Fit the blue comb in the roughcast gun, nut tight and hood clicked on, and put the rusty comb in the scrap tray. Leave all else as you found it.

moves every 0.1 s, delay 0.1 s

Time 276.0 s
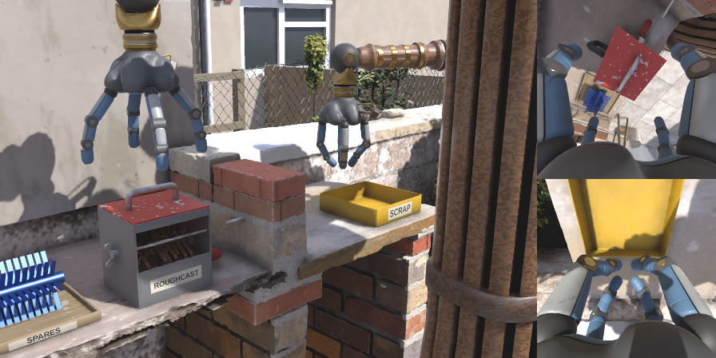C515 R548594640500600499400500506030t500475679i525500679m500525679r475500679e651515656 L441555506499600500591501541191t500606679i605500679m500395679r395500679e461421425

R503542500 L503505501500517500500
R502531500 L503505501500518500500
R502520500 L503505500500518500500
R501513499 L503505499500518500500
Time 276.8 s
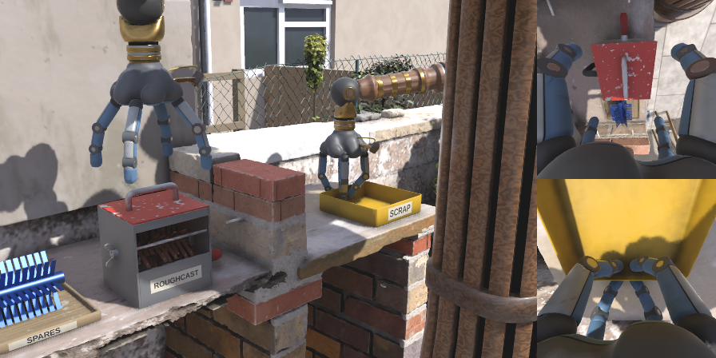C515 R548614640500600500400500506023t500479679i522500679m500522679r478500679e651526651 L442560507500600500599500485191t500606679i605500679m500395679r395500679e458426424

R502499499t500505500i494500500m500494500r506500500 L503505500500518500500
R505499496t500505500i494500500m500494500r506500500 L503504500500518500500
R509499492t500505499i494500499m500494499r506500499 L503504500500517500500
R513499486t500505500i493500499m500498499r502500499e508499499 L503503500500514500500
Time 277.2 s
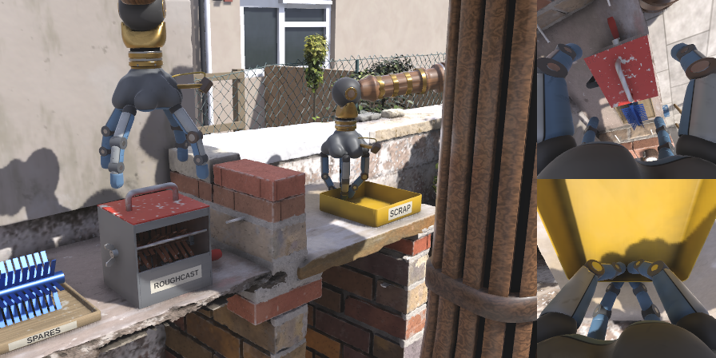C515 R550614638500600500400500506010t500486679i514500680m500515680r485500680e653526650 L443563507500600500589500455191t500606679i605500679m500395679r395500679e456429425

R517499482t500501500i498500499m500497499r503500499 L503502500500509501500
R519499481t500507496i489500493m501487493r513499493 L502501499500505501500
R518500481t500512491i481500487m501478486r522499486
R515499485t500513491i480501487m501478486r522499486
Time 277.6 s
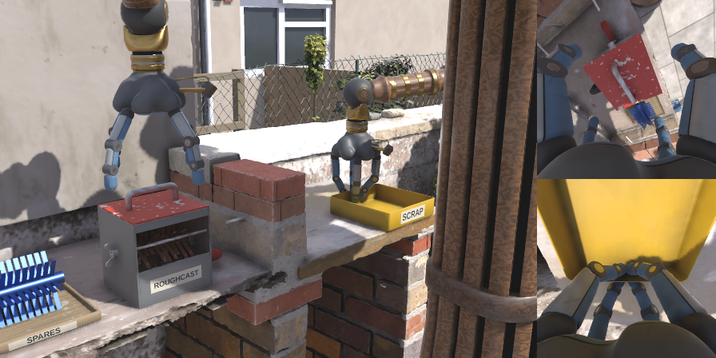C515 R557614630499600500400499506005t500488678i511499678m499512679r488501679e659527649 L443564507500600500585500447191t500606679i605500679m500395679r395500679e456429425

R511499489 L501499500
R506500495t500512493m501481488r519499488
hold
R501499500
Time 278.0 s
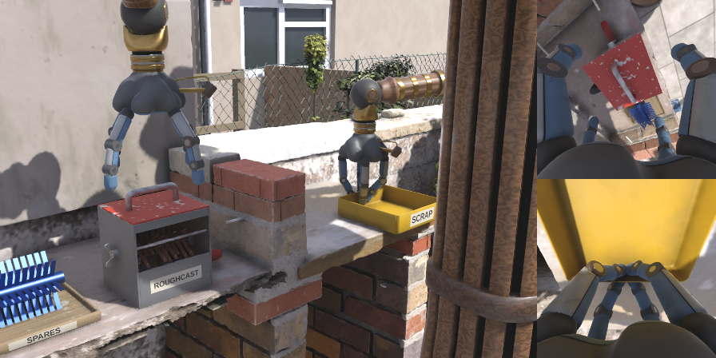C515 R560614627499600500400499506004t500488678i511499678m499512678r488501678e662527648 L443564507500600500585500447191t500606679i605500679m500395679r395500679e456429425

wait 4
L501499499
hold
hold
R501499499 L502499499
Ri481502488m502481488r519498488
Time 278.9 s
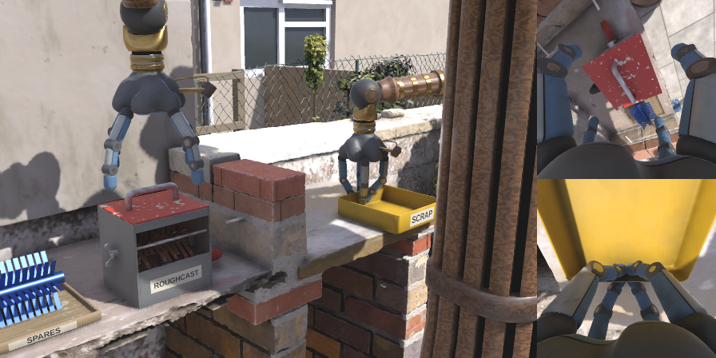C515 R560614628500600500400500506004t500488678i511499678m499512678r488501678e661527648 L443564507500600500585500447191t500606679i605500679m500395679r395500679e456429425

Rt500506497i490501495m501490495r510499495 L501504500
Rt500499500i499500500m500499500r501500500 L500513500e491511505
R501495500i501500500m500501500r499500500 L499524500e487520504
R501488500t500499499i501500499m500501499r499500499 L498533500500500500500e483530506
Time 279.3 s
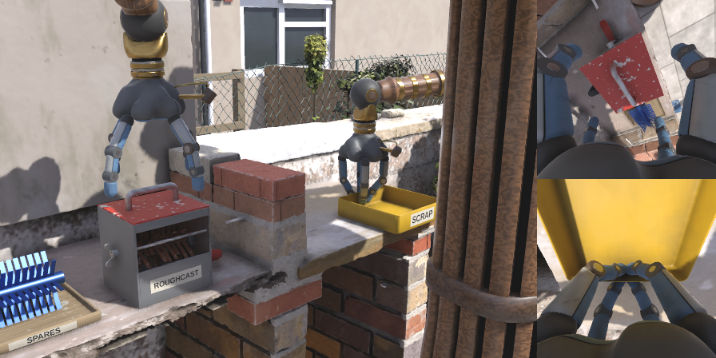C515 R560614627500600500400500506007t500486678i512499679m499513679r487501679e661527648 L443568507500600500585500447191t500606679i605500679m500395679r395500679e454431425

R500478500t500499499i502501499m500502499r498500499 L498534500
R500469499t500498499i503501499m500503499r498500499 L500527500500500500500
R502465499t500491500i510501500m501510500r490499500e498482510 L501519500
R502464500t500491501i510501501e497482510 L502513500
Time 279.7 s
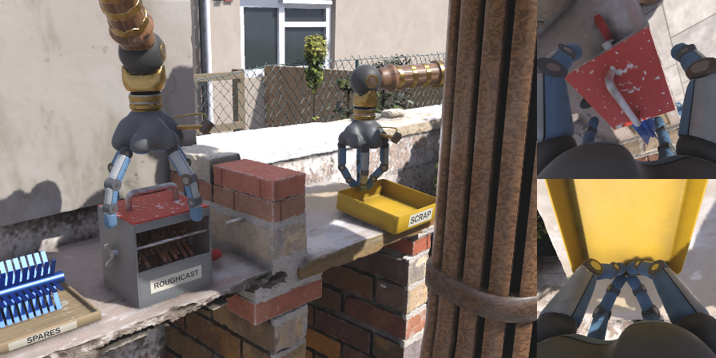C515 R560601627500600500400500506015t500482677i516499678m499517678r483501678e662522651 L442583507501600500585500447191t500606679i605500679m500395679r395500679e448446427

R501464500t500494501 L502507499t500494500i495500500m500505500r505500500
R501464500i503500501r497500501
R501468500 Li495500500m500505500r505500500
R501476500 L501499500t500498500i496500500m500505500r504500500
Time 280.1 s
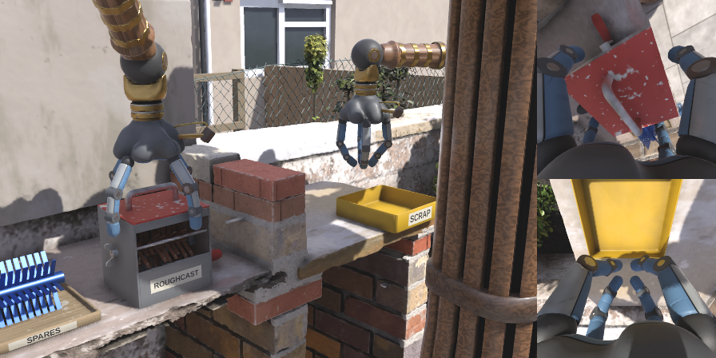C515 R560585628499600500400499506028t500476678i524500679m500524678r476500679e661515654 L442585507500600500585500447180t500600679i600500679m500400679r400500679e447448426

R501480499t500494500i506500500m500506500r494500500 Li496500500m500505500r504500500
R501478500 Lt500498500i496500500m500505500r504500500
R502471500e496482507 Lt500497500i496500500m500505500r504500500
R502461500r498500500e493478508 Lt500496500i496500500m500505500r504500500
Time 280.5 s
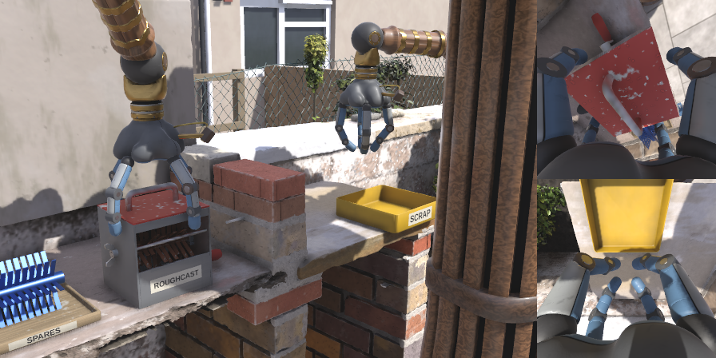C515 R560576628500600500400500506038t500471678i528500679m500529678r471500679e661513655 L442585507500600500585500447173t500598679i595500679m500405679r405500679e447448427

R503457502e498478508 Lt500496500i496500500m500505500r504500500
R507461507e504479506 Lt500497500i495500500m500505500r505500500
R514470515e513483502 Lt500497500i501500500m500505500r499500500
R522481524500499500500 Lt500497500i501500500m500505500r499500500
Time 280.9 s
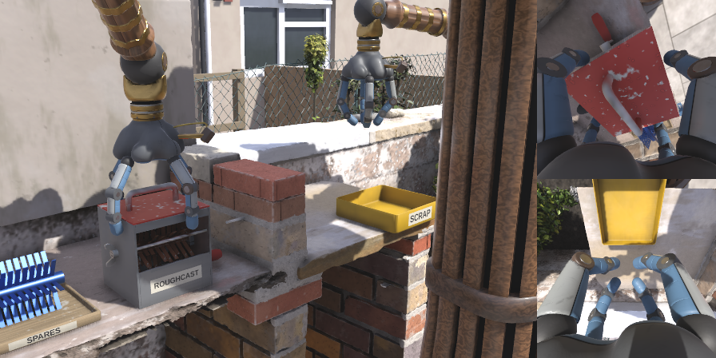C515 R563558631500600500400500506040t500470678i530500679m500530678r470500679e663501659 L442585507500600500585500447161t500592679i593500679m500412679r407500679e447448427

R528489532 Lt500497500m500505500
R531494535 Lt500497500m500500501
R531495536 Lt500497500m500499500
R531495536e530490490 Lt500497500
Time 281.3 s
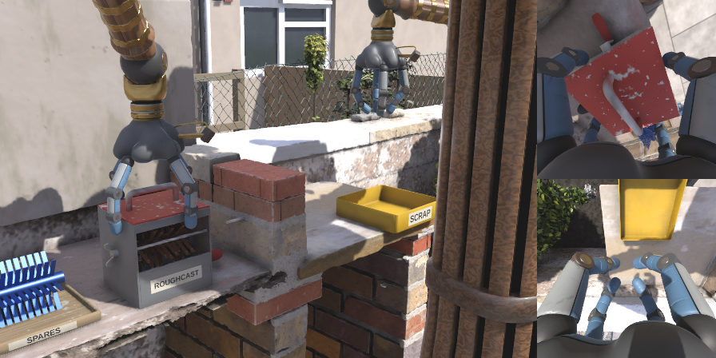C515 R575554646499600500400499505040t500470678i530500679m500530678r470500679e679498655 L442585507500600500585500447156t500588679i594500679m500412679r406500679e447448427

R532495536501499499500
R532496536 Lt500498500
R531496536
R531495536500500500500
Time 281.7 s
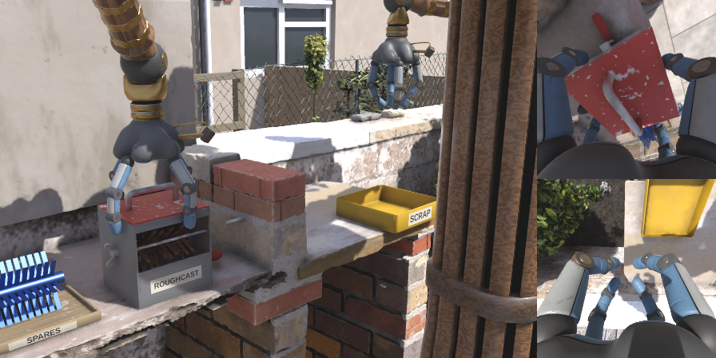C515 R589552663500600500400500504040t500470678i530500679m500530678r470500679e692495649 L442585507500600500585500447155t500586679i594500679m500412679r406500679e447448426

R532495536e520491490 Lt500501500
R532495536e518490491 Lt500487501i475500502m500525501r525500502
R527496531501499500500e513493493 Lt500469498i450500497m500549494r550500497
R521497523 Lt500456493i433500488m500566485r569500488
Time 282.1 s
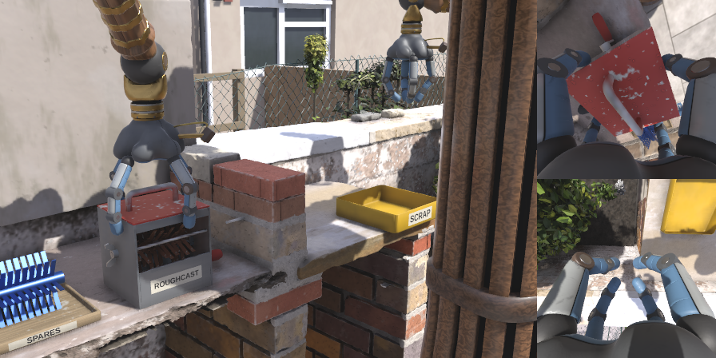C515 R602550679499600499400499503040t500470678i530500679m500530678r470500679e700492645 L442585507500600500585500447149t500584679i589501680m500416679r408500679e447448427

R513497514 Lm500564485
R506498506
hold
hold
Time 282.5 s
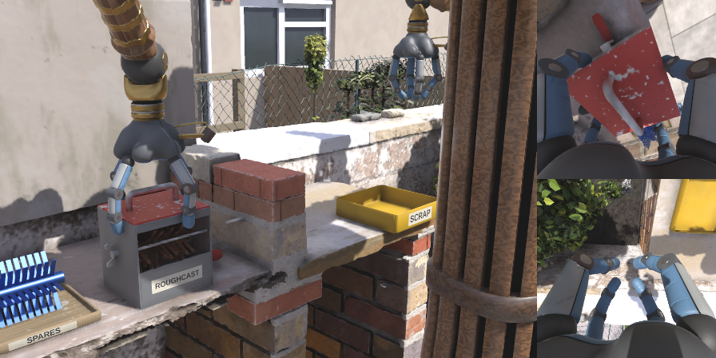C515 R605550683500600500400500502040t500470678i530500679m500530678r470500679e702491644 L442585507500600500585500447147t500583679i589500679m500416679r409501679e447448427

hold
hold
hold
R500500498
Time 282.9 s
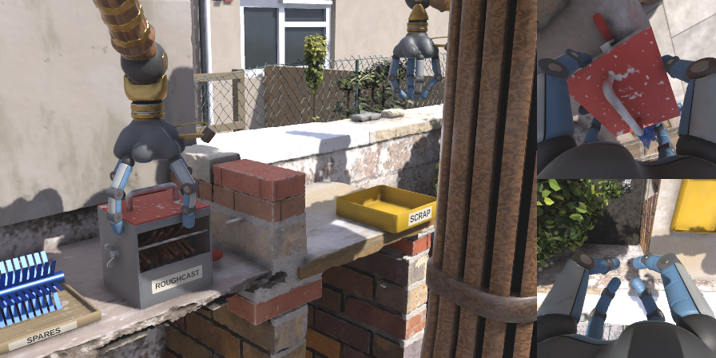C515 R605550683500600500400500503040t500470678i530500679m500530678r470500679e702491644 L442585507500600500585500447147t500583679i589500679m500416679r409501679e447448427

hold
hold
hold
L500495500
L499489501
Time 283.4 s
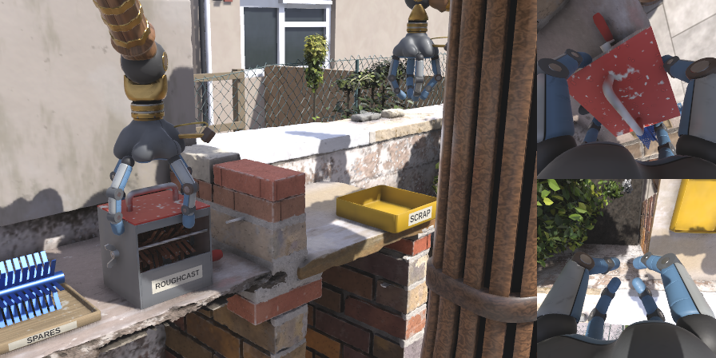C515 R605550683500600500400500503040t500470678i530500679m500530678r470500679e702491644 L442585507500600500585500447147t500583679i589500679m500416679r409501679e447448427

L495475506
L493459512e504467510
L497441516e510453510
L502440516e513456508
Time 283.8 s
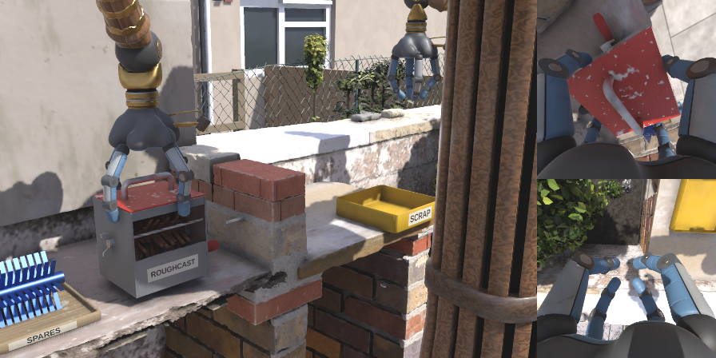C515 R604550682500600500400500503040t500470678i530500679m500530678r470500679e702491644 L439575510501600499585499447147t500583679i588500680m499417679r409501679e449436430

L504461510e509474504
L502484502e504491501
Le497504501
hold
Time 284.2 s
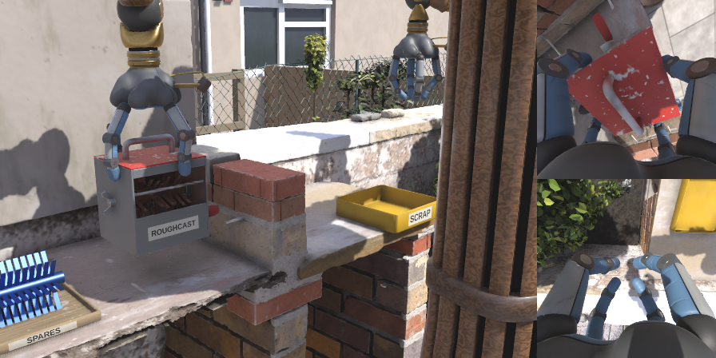C515 R605550683500600500400500503040t500470678i530500679m500530678r470500679e702491644 L440562514501600499585499447147t500584679i588500680m500417679r409501679e451430431

L501490501
L504471508e507493495
L506451515e511493491
L507443517e510501487
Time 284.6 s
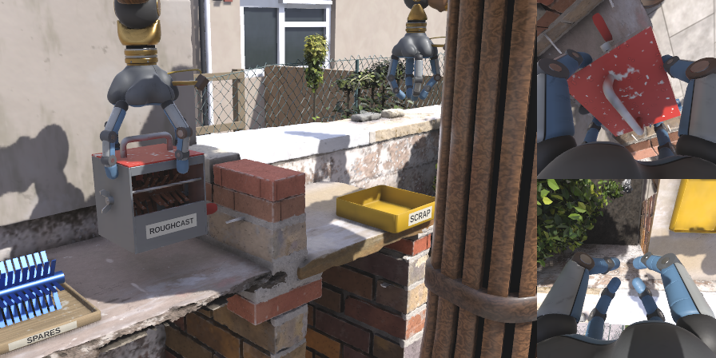C515 R604550682500600500400500503040t500470678i530500679m500530678r470500679e702491644 L440559515501600499585499447147t500584679i588500680m499417679r409501679e452429430

L506444517e504515484
L505445517e497525491
L506447518e493522499
L512455521e489514508
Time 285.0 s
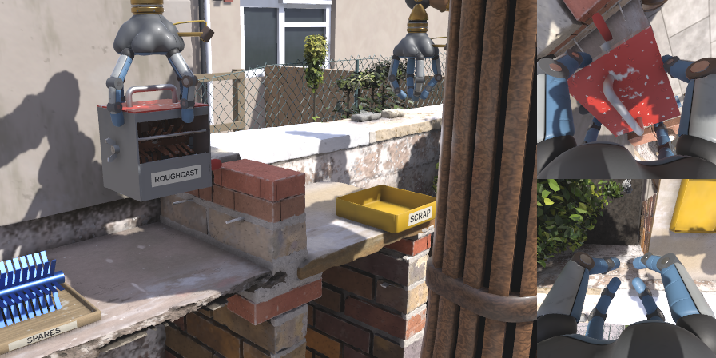C515 R605550682500600500400500503040t500470678i530500679m500530678r470500679e702491644 L442536523500600499585499447147t500583679i588500680m499417679r409501679e453434425

L519464525e484511516
L528476530e478511526
L535485533501499500500e477501536
L538493535e478492543
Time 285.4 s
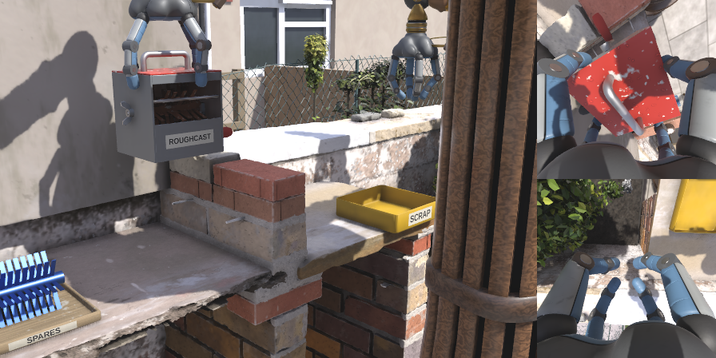C515 R605550682500600500400500503040t500470678i530500679m500530678r470500679e702491644 L449523534500600499585499447147t500583679i588500680m499417679r409501679e446440431

L539495535e480489548
L540496535e481490551
L539494535502499500500
L539493535e479512557
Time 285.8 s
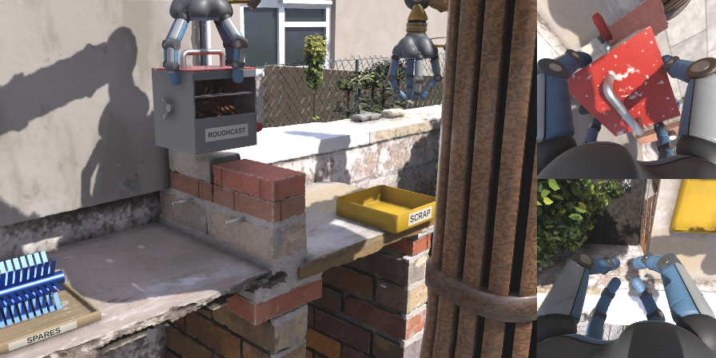C515 R605550683500600500400500503040t500470678i530500679m500530678r470500679e702491644 L466523550500600499586499448147t500583679i588500680m499417679r409501679e437436452

L540493536e481514561
L539493536e490501563
L538492535502500500500e497493562
L539492535502499500500e502492563
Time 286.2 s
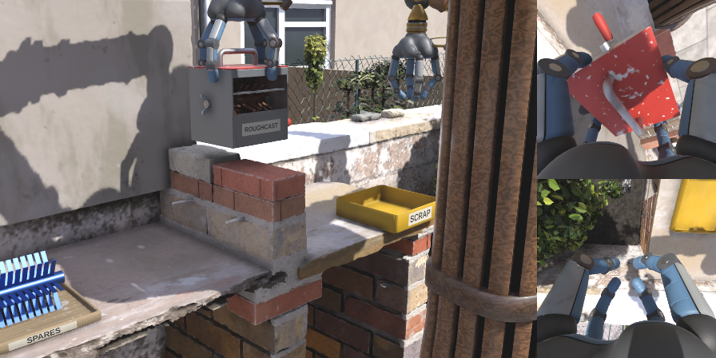C515 R605550683500600500400500503040t500470678i530500679m500530678r470500679e702491644 L483524567500600499586499449147t500583679i588500680m499417679r409501679e429438479

L539493535e506493564
L539493535e508495561
L538493535502500500500e508508561
L537495534e509518560
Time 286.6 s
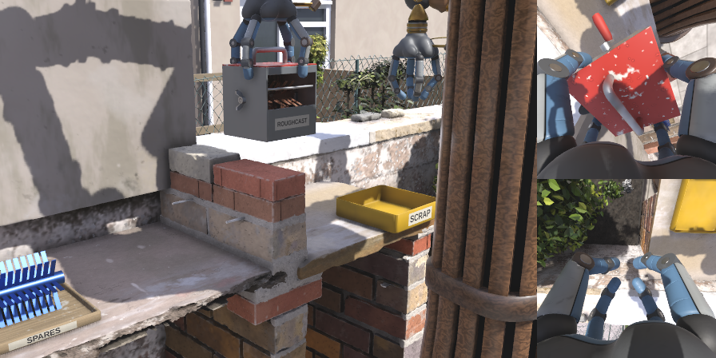C515 R605550683500600500400500503040t500470678i530500679m500530678r470500679e702491644 L500524583500600499587499450147t500583679i588500680m499417679r409501679e430436508

L535499534502499500500e513515557
L532505534e517509552
L529511533e519509548
L526517533e520513545
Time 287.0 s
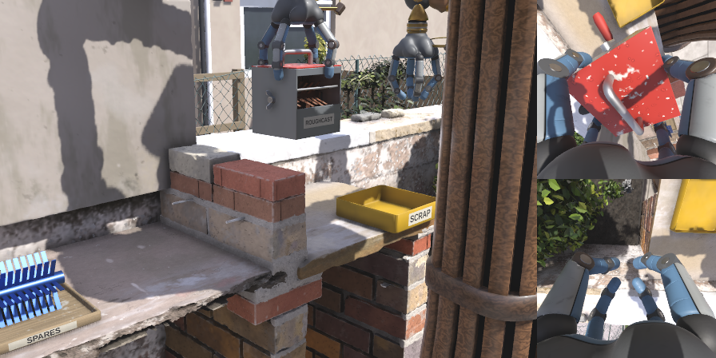C515 R605550683500600500400500503040t500470678i530500679m500530678r470500679e702491644 L517528602500600499587499451147t500584679i588500680m499417679r409501679e438444540

L525521533e520515542
L524522534e522518541
L523521534e523518538
L523522533e525517536
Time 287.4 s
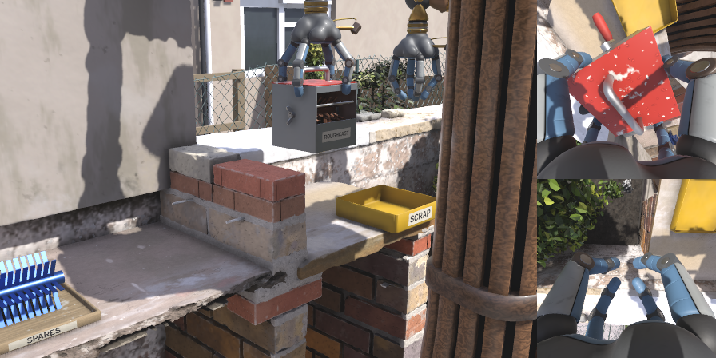C515 R605550683500600500400500503040t500470678i530500679m500530678r470500679e702491644 L527539616500600499587499451147t500583679i588500680m499417679r409501679e445450555

L523522533e526518534
L523521534e528519533
L523521534e529519531
L523521534e531520530
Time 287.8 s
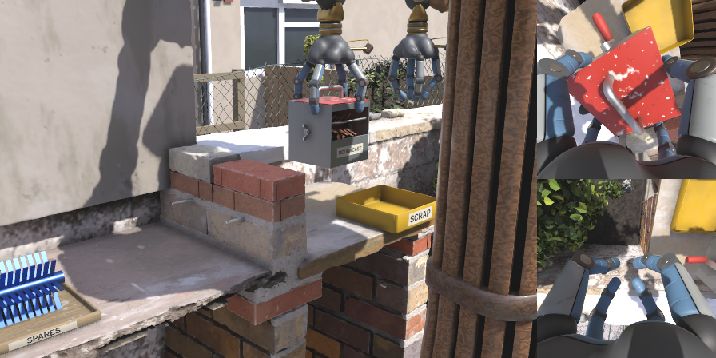C515 R605550683500600500400500503040t500470678i530500679m500530678r470500679e702491644 L540554634500600498587499451147t500583679i588500680m499417679r409501679e460462574

L523521533e532520528
L523520534e533521526
L523520533e534517524
L522521531e534515521
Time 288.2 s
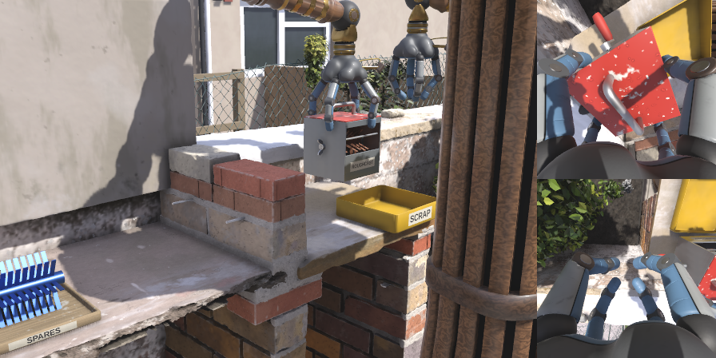C515 R605550683500600500400500503040t500470678i530500679m500530678r470500679e702491644 L551567650500600498587499451147t500584679i588500680m499417679r409501679e475472586

L518521527e530517517
L510520516e521517511
L502518505e509514504
L498511500e505509502
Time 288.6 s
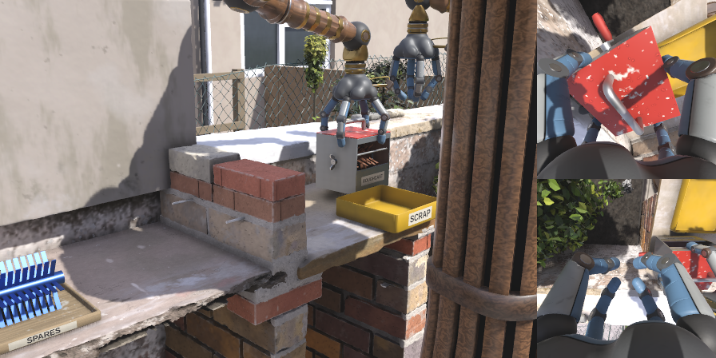C515 R606550683500600500400500503040t500470678i530500679m500530678r470500679e702491644 L558580660500600498587499451147t500584679i588500680m500417679r409501679e484480591

L497505499e503506501
L498499499e502502501
L499498498e503502502
L499497499e503501502
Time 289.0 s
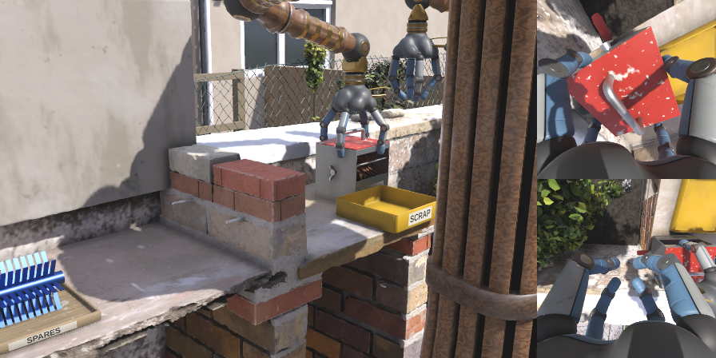C515 R605550683500600500400500503040t500470678i530500679m500530678r470500679e702491644 L558585660500600500587500451147t500584679i588500680m499417679r409501679e484482591

Le504501502
L499497499
hold
hold
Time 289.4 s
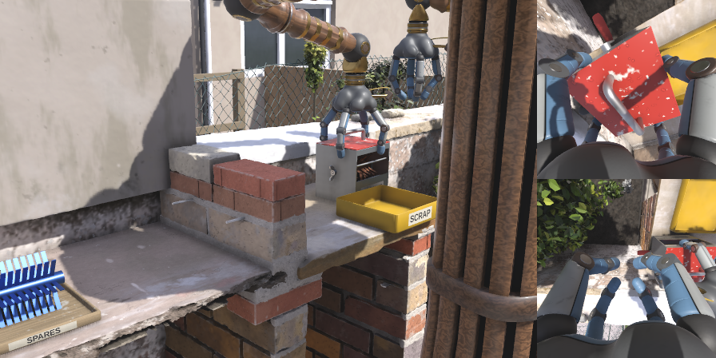C515 R605550683500600500400500503040t500470678i530500679m500530678r470500679e702491644 L558585660500600500587500451147t500584679i588500680m499417679r409501679e484482591

hold
hold
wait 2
L500493498
hold
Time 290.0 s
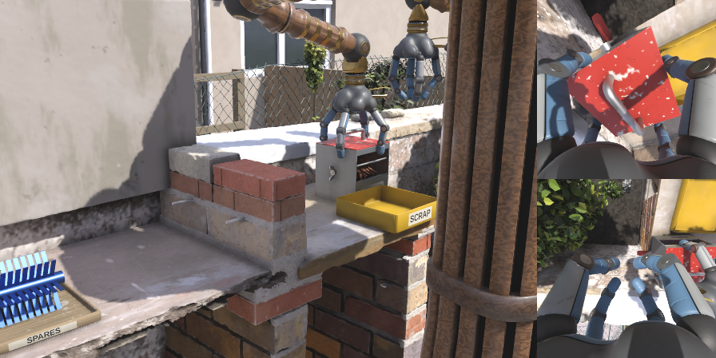C515 R605550683500600500400500503040t500470678i530500679m500530678r470500679e702491644 L557585660500600500587500451147t500584679i588500680m499417679r409501679e484482591

hold
hold
L500492498
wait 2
L500492498501500500500
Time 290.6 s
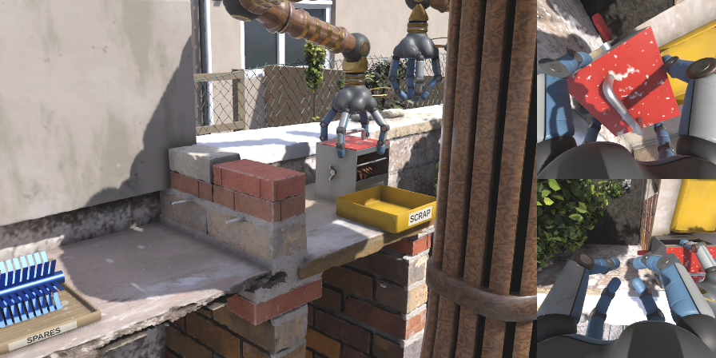C515 R605550683500600500400500503040t500470678i530500679m500530678r470500679e702491644 L558585660500600500587500451147t500583679i588500680m499417679r409501679e484482591

L500499498500500500500t500468497i450500494m501549492r552499495
Lt500489500i483500501m500517500r518500501
Lt500501500i501500500m500499500r500500501
Lt500501500i501500500m500499500r499500500
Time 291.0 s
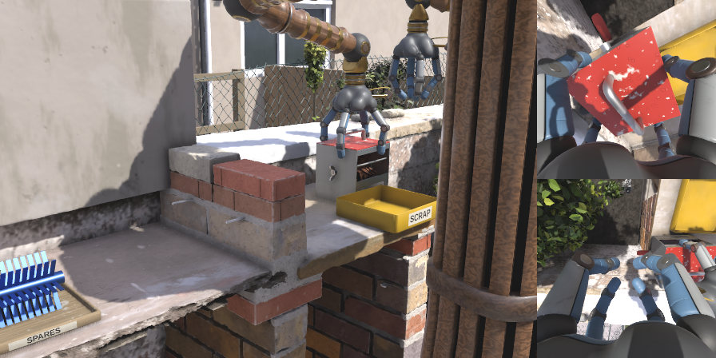C515 R605550683500600500400500503040t500470678i530500679m500530678r470500679e702491644 L558585660500600500587500451149t500585679i589500680m499416679r408501679e484483591

Lt500501500i502500500m500499500r499500500
Lt500501500i502500500m500499500r499500500
Lt500506500i506500500m500494500r496500500
L499499498t500515499i511500500m501487500r489499500
Lt500518499i516500500m501484500r486499500
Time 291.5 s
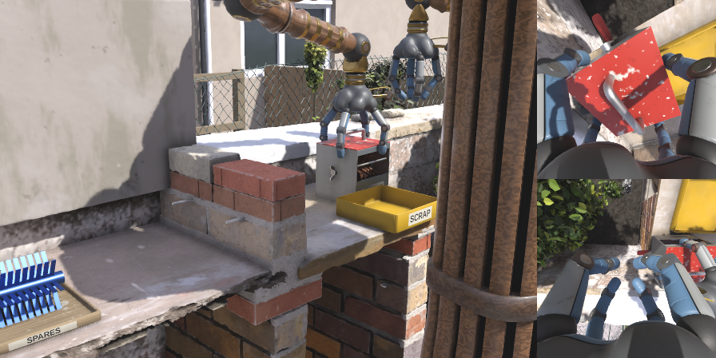C515 R605550683500600500400500503040t500470678i530500679m500530678r470500679e702491644 L558585660500600500587500451156t500588679i593500680m499413679r404501679e484483591

Lt500512500m501487500
Lt500504500i504500499r497500500
Li498500499r502500500
Li497500500r504500500
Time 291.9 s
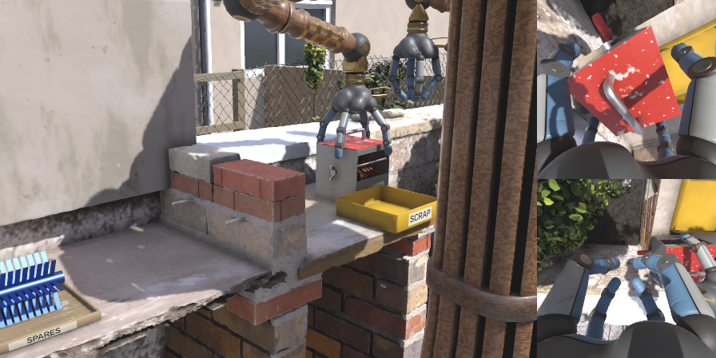C515 R605550683500600500400500503040t500470678i530500679m500530678r470500679e702491644 L558585660500600500587500451190t500605679i607500679m500395679r391500679e484483591

Li498500500r504500500
L500498499i499500500
L499493499
L499486499
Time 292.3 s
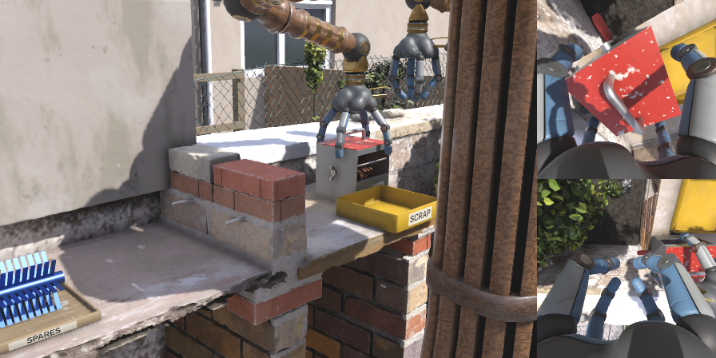C515 R605550683500600500400500503040t500470678i530500679m500530678r470500679e702491644 L558584660500600500587500451190t500605679i604500679m500395679r396500679e484482591

L499476499
L500468499t500498500i498500500m500502500r502500500e501482502
L500466501t500492500i492500500m500508500r508500500
L499470503501499500500t500489500i489500500m500511500r511500500
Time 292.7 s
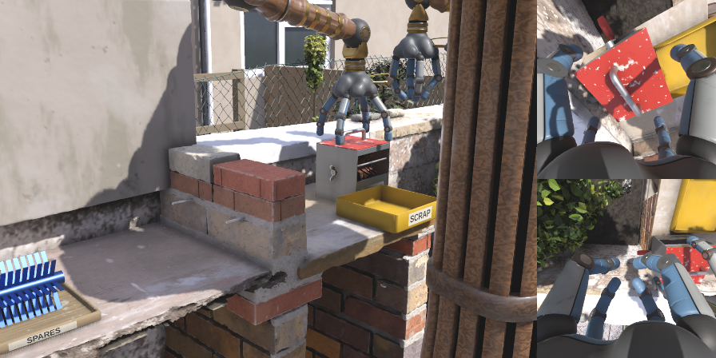C515 R605550683500600500400500503040t500470678i530500679m500530678r470500679e702492644 L558572660500600500587500451184t500601679i601500679m500398679r399500679e483475591

L497476506504495499500t500490500i489500499m500511499r511500499
L496481509508492499500t500493500i489500499m500510499r511500499
L496485511510490499500t500495500i489500500m500511500r511500500e493491496
L497488512510490498500t500495500i487500500m500512500r513500500e495491497
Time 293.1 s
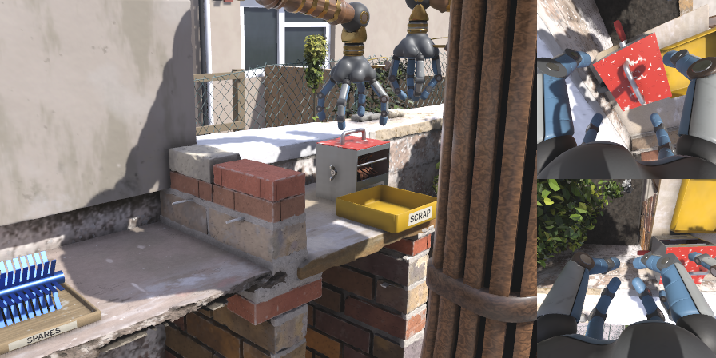C515 R605550683500600500400500503040t500470678i530500679m500530678r470500679e702491644 L556563665501599511592503461158t500590679i586500678m500412679r414500679e479470589

L496489513510490498500t500494500i487500500m500513500r513500500
L496490513510490498500t500492500i488500500m500512500r512500500
L496489513510490498500t500491500i488500500m500512500r512500500
L496490512509490499500t500491500i488500500m500512500r512500500
